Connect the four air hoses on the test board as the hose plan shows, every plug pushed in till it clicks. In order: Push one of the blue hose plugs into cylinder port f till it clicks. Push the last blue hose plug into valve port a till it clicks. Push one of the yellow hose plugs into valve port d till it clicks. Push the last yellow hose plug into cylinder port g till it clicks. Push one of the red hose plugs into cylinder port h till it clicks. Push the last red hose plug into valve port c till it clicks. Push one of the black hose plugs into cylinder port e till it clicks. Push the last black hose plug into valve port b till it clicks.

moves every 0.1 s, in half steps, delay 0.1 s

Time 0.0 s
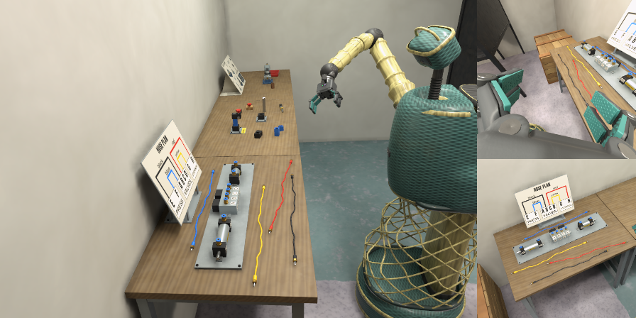C527 R589642639473550418421538549112e687592771

hold
B501500503
B504500512
R499500498 B508500524
R495502496 B512500535
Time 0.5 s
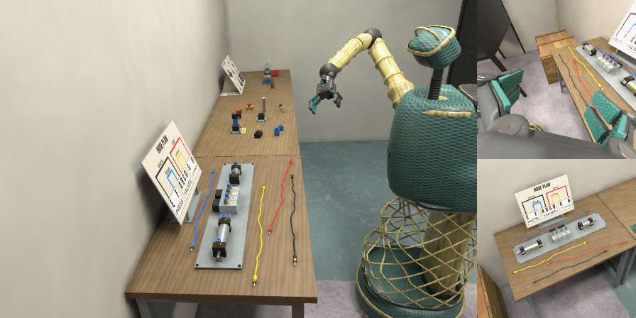C527 R587642635476550417420538546112e680592770

B515501545
B518501555
B521501563
R498500497 B523502569
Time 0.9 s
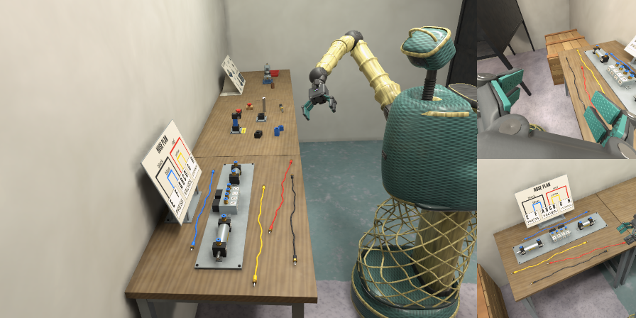C527 R578642618487550414414538535112e657592766

B525502574
B526502576
B527502578
B526502577
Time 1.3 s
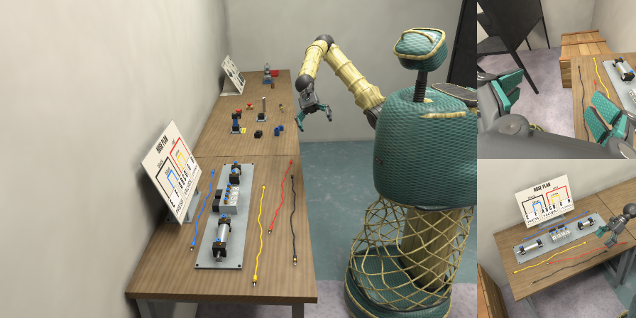C527 R568642589507550414409538515112e613592752

R500500497 B525502574
B524502570
B522502564
B519501557
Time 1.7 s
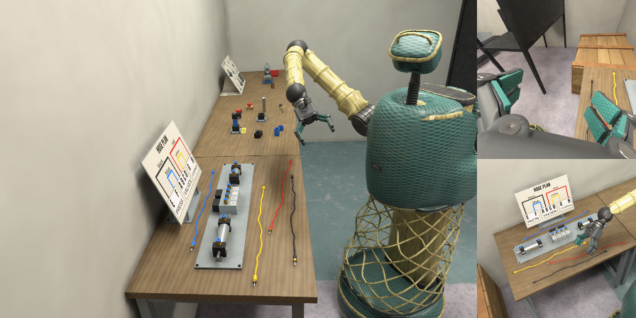C527 R565642559526550417408538494112e572592727

B516501548
R504498502 B513501538
B509501527
B505500515
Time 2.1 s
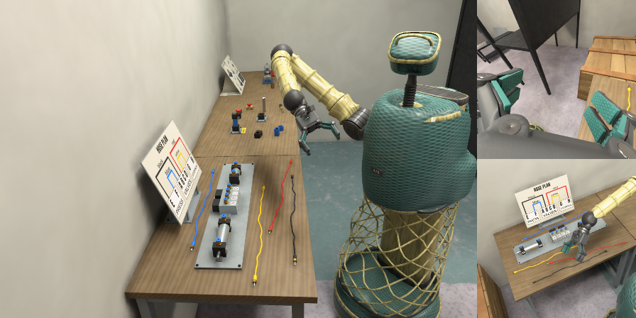C527 R567642539537550422409538481112e547592703

R501498504
hold
hold
hold
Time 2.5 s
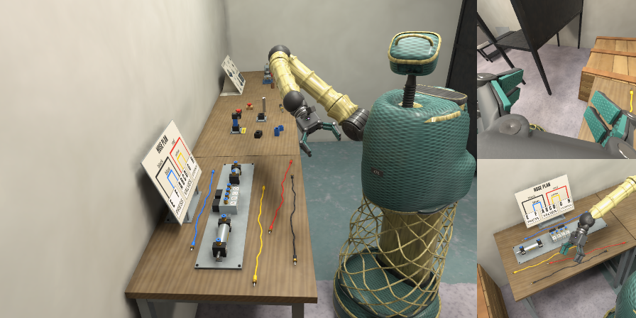C527 R567642539538550422409538481112e546592702

R489504495
R474510494501502502500
R447520489502504506500
R427528484503504508500
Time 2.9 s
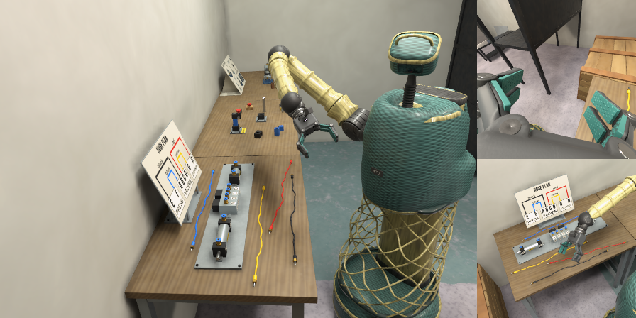C527 R563643538536551422409537482112e545592702

R407538481504504509500e477508475
R393544478504506509460e471512469
R386546479505508511460e472510464
R385546477504508512460
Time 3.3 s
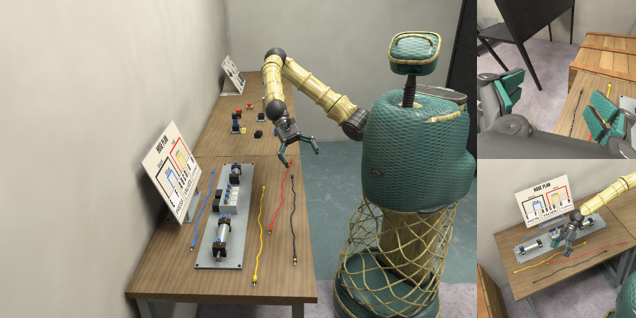C527 R538653534529556422406530486089e539594694

R389546476504508512461
R388546477504508512500
R386546479504508512500e472510458
R387544480504508512500e470516458
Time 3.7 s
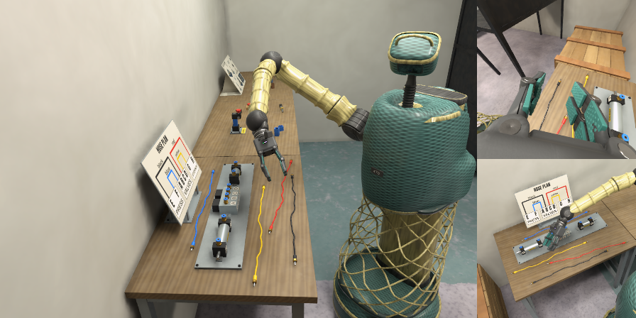C527 R517662529522560423403524491051e534596688

R387542480504510512500e471514457
R386542479504510512500e472514451
R386542479504508512500e472518451
R387542480504508512500e471520449
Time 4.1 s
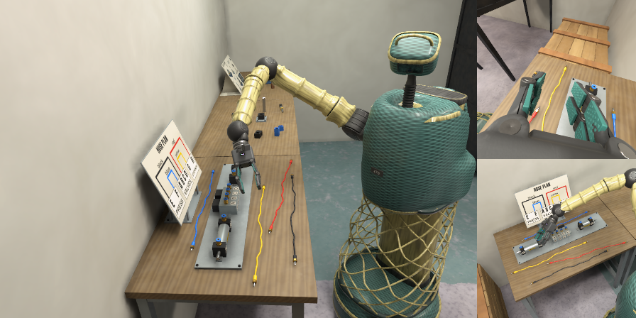C527 R489673525512564424401515497051e525601676

R387544480504510512500e471524449
R388546482504510512500e470528448
R391548482504508512500e470532448
R392550484503508510500e470534445
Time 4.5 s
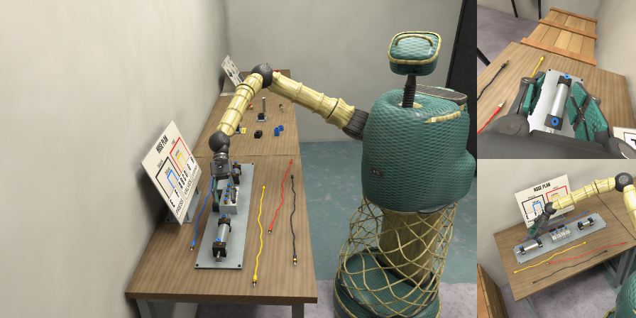C527 R465683521503567425400507503051e519608665

R398556485504508509500e471538447
R409556487504506509500e472542451
R427550488503506508500e477536458
R445540493504506505500e484530467
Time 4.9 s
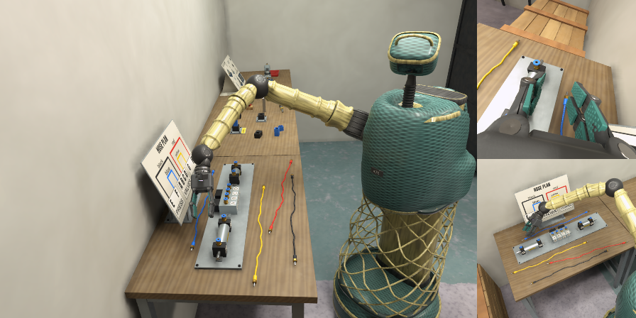C527 R447694519497569427400502507051e514615656

R467524495e491518477
R482514496
R493504497
hold
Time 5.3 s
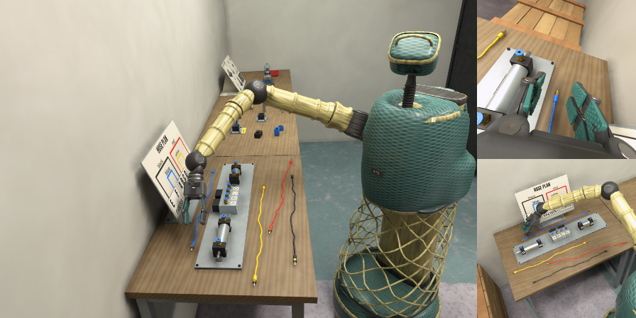C527 R440699518494570428400501508051e511620651

hold
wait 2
R498508497501500502474
R494520492
R489540488
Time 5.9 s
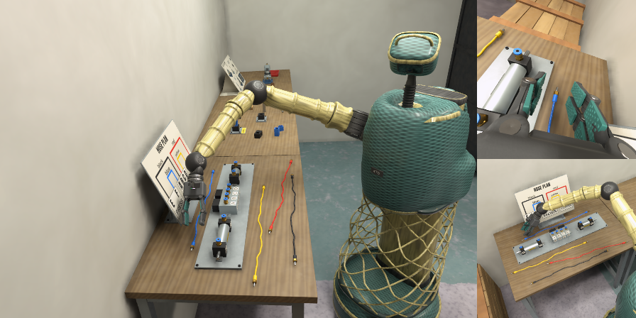C527 R439701517494570429400500509032e511621650

R486554483
R486558483498500501500
R489552485
R496542488
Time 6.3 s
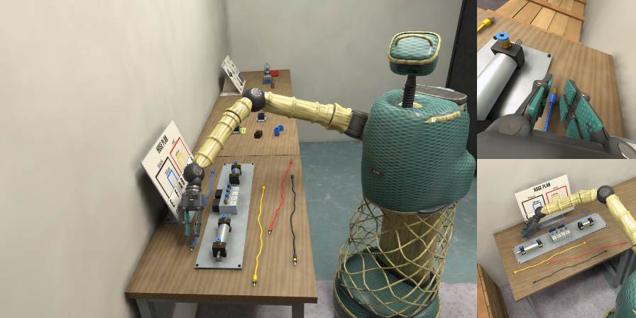C527 R437712515494570428400500508025e508627646

R497528490e493522490
R500520493e495518496
R500512497e496512498
R502506499
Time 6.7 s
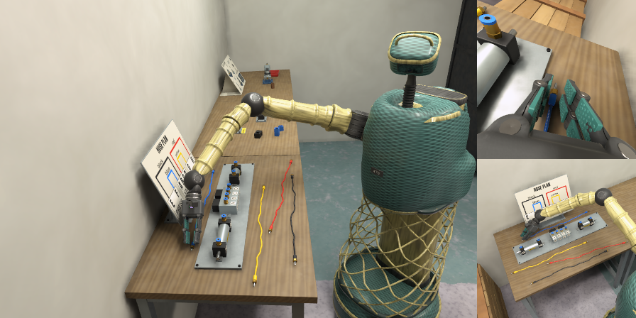C527 R436718513494569428400500509025e506633643

hold
R502500499500500500476
hold
hold
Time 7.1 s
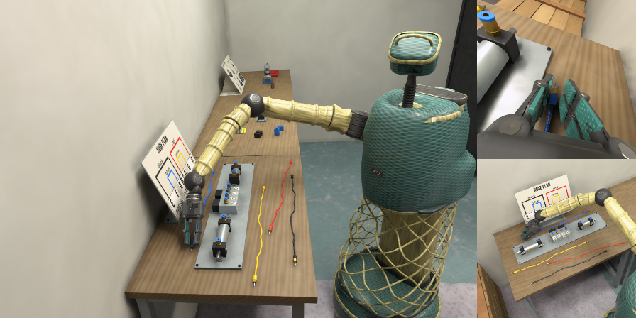C527 R436718513494569428400500509017e506633643

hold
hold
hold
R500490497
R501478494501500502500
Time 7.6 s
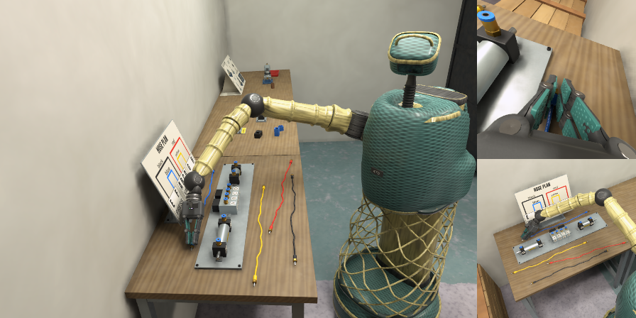C527 R436718513494569428400500509011e506633643

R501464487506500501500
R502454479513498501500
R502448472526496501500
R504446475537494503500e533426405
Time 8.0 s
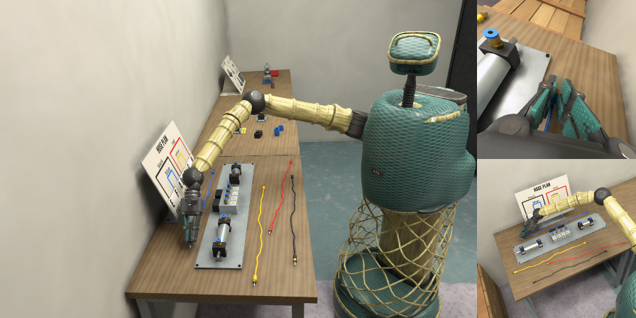C527 R436710510494574433400499507013e509623635

R509446489548494505500e541422396
R513446508556492506500
R519450523561492506500
R528454532561492506500
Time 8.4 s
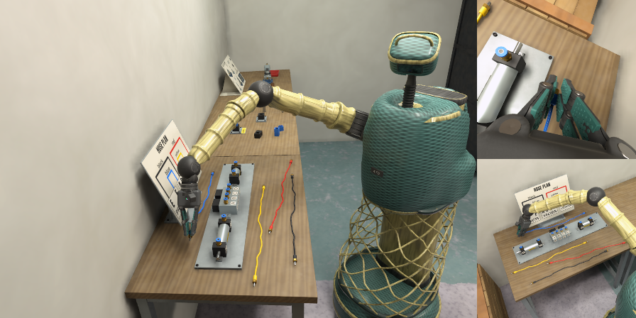C527 R438699509494592462400494500011e519608614

R536462536561492506500
R544472537561492506500e552462418
R553482536562492504500
R559490534561492503500
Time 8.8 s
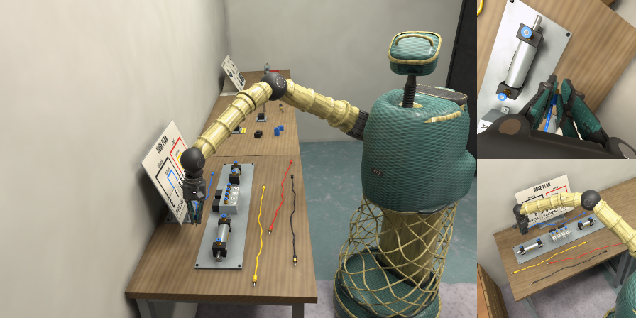C527 R446692517491600504401492491011e531598597

R562490534560492504500
R562492534560492504500
R561494530558492505500e552494421
R558502522554492503500
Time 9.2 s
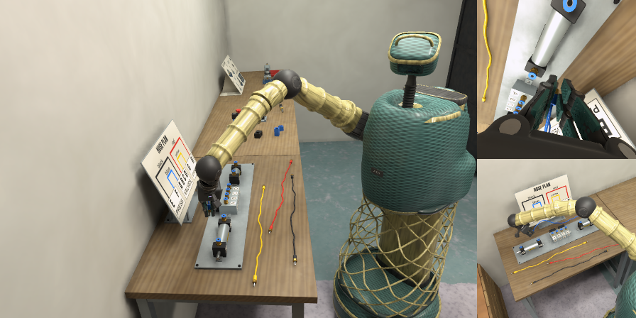C527 R457690523488591539402494483011e540594584

R548508515541494502500
R540512508530496501500
R527510503517498500500
R517508500507498500500
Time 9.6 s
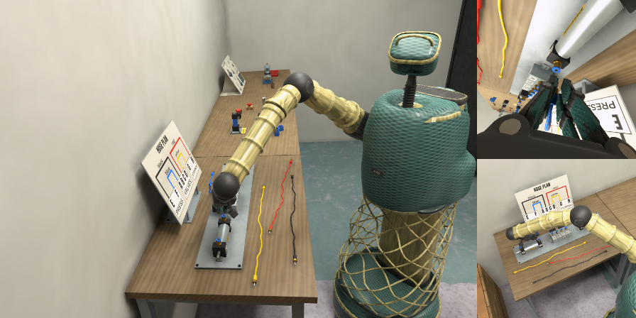C527 R468691527483574565403498477011e549595570

R510504500503500500500
hold
hold
hold
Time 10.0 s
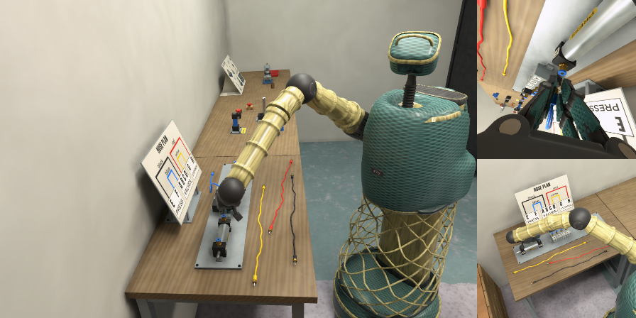C527 R470692527483572567403498477011e550595569

hold
R499502498502500499500
R498508494504500499500
R496516491510500500500
R497518490512500499500
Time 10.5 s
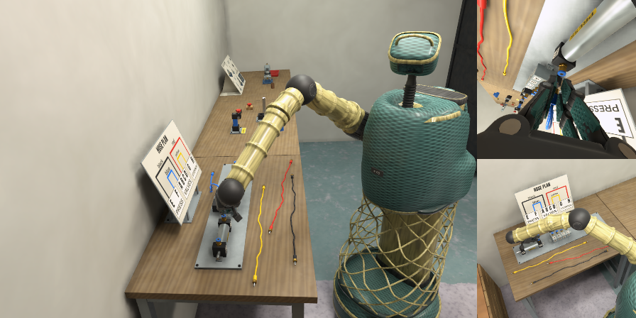C527 R469693526483572568403499477011e550597568

R499518491509500499500
R499518496
R502518499e492512499
R502520499
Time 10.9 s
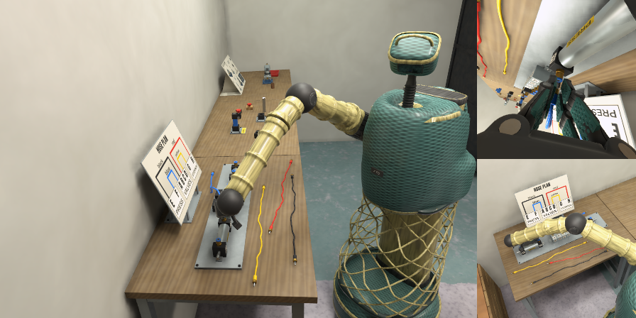C527 R469697524484567572403501477011e548603563

R500522500497500500500
R502526499
R502530499494500499500
R502536499493498497500
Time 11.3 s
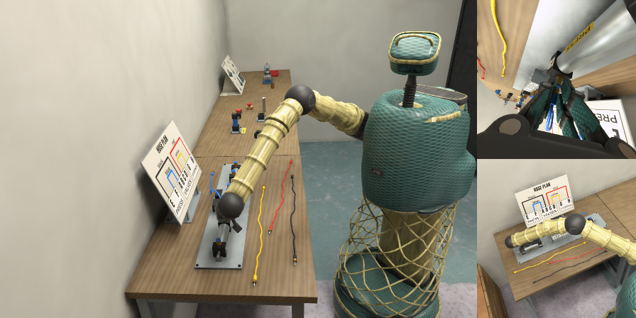C527 R469700524483567572403501477011e548604563

R502538499
R502542499492500496500
R502544499
hold
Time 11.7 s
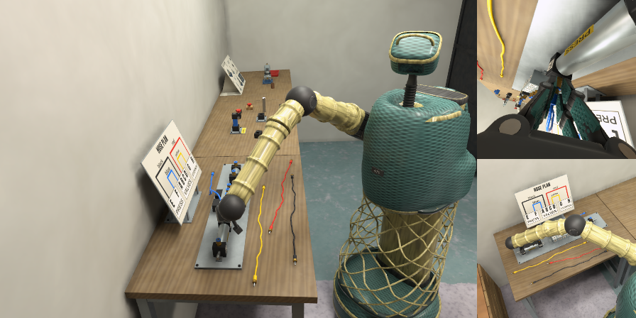C527 R469701524482567572403500476011e548605562

hold
hold
R502532499492500496500
R502520499495500496500e489498513
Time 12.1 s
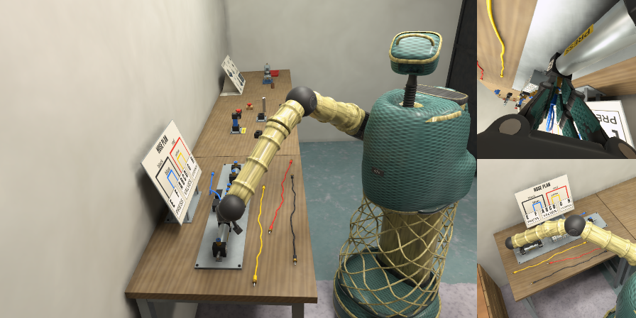C527 R469701524482567573403500477011e548606562

R502508499498500497500
R503496500500500497500
R502494499
hold
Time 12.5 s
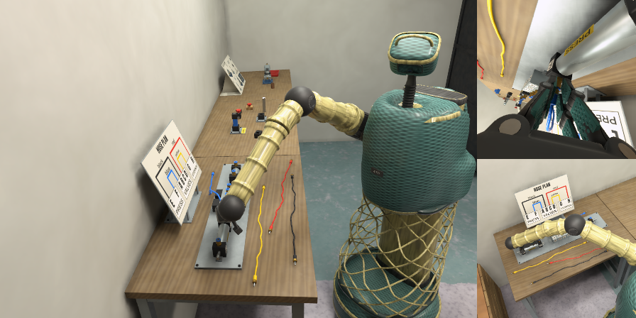C527 R469701524483566573403501476011e548605563

hold
hold
R502498499
R502500499500500500516
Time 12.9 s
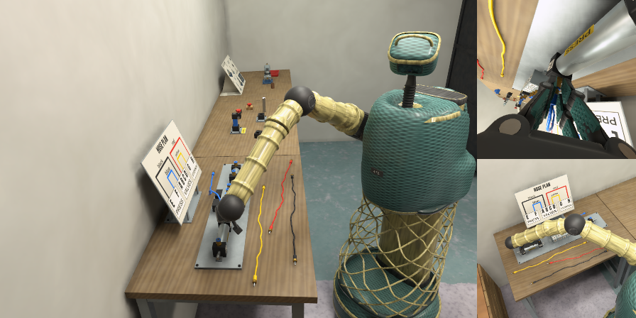C527 R469701524483567573403501476011e548605563

hold
hold
hold
hold
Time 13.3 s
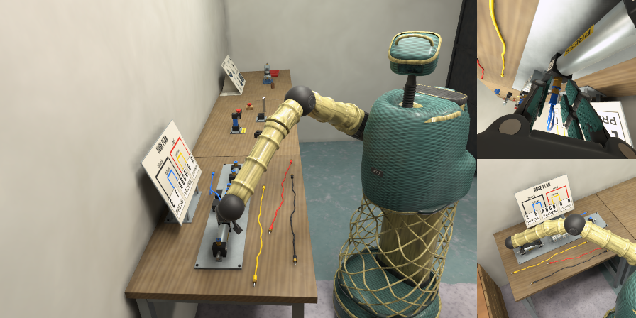C527 R469701524483567572403501476027e548605563

hold
hold
hold
hold
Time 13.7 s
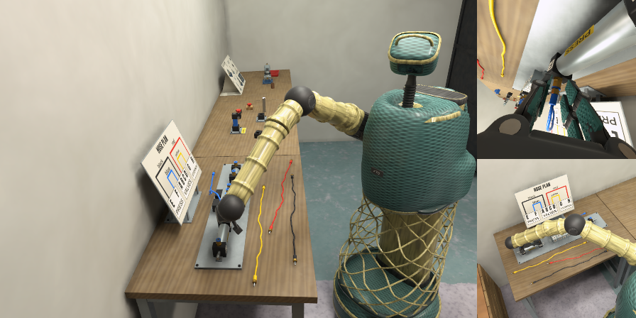C527 R469701524483567573403501476027e548605563

hold
hold
hold
hold
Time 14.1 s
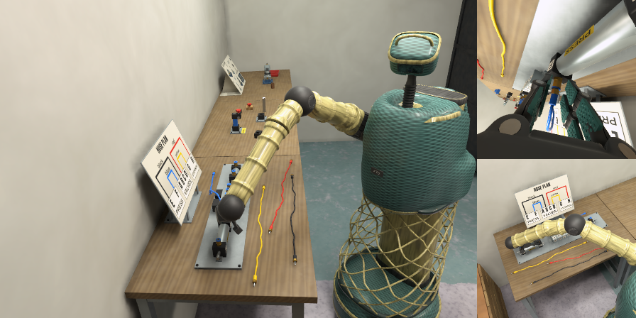C527 R469701524483567573403501476027e548605563

hold
hold
R503494493
R507488485499498498523
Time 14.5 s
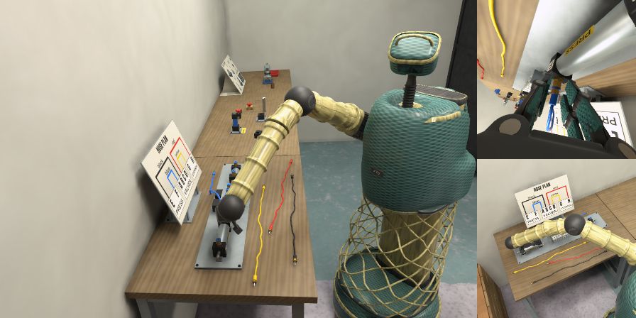C527 R469701524483567573403501476027e548605563

R515472477500492493500
R525456472501486484500
R532440477501478474500e512468516
R537434490503470466500e508454531
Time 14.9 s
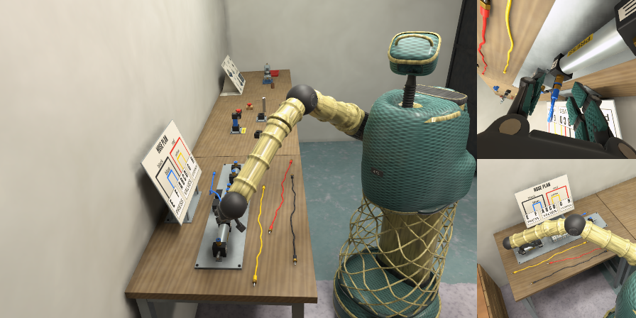C527 R472695520483568572405507471050e550603562

R532440521504464460500e503442552
R523454550504462458500e493440572
R512472578504460458500e481444590
R503484596503460456500e475448602
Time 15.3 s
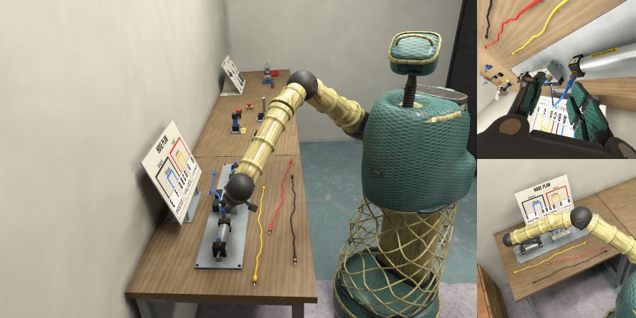C527 R479683523484571569421532449050e550591573

R498490607503462456500e471458610
R498492607503462456500e469466611
R497494608505460455500e469474614
R497492608506460457500e471480614
